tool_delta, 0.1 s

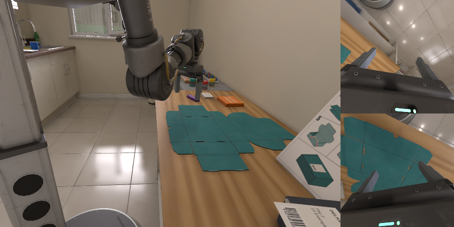R 79 221 749, 0 100 0, -64 0 77, 110. L -211 166 1105, 0 100 0, -64 0 77, 110. Base. Camera 366, 2 39 92, 100 -5 0

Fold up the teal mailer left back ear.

R499499500 L499499500 B500500431
